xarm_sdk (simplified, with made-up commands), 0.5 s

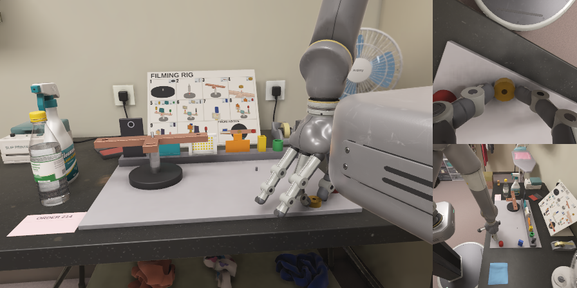R 389 -60 36, 0 2 -100, -8 100 2, 26, tips 0 -27 175, 30 122 159, 0 23 177, -30 120 161. Camera -33 357 330, 87 -39 -30, -42 -91 -2
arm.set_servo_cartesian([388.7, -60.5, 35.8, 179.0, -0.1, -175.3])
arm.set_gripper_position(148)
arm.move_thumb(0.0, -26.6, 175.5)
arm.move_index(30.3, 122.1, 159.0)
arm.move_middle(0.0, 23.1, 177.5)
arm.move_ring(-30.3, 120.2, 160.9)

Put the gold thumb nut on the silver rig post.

arm.set_servo_cartesian([425.7, -26.7, 69.7, 179.1, 0.0, -168.2])
arm.set_gripper_position(60)
arm.move_thumb(0.0, -15.7, 172.5)
arm.move_index(30.3, 106.8, 169.6)
arm.move_middle(0.0, 7.4, 172.7)
arm.move_ring(-30.3, 104.9, 171.6)
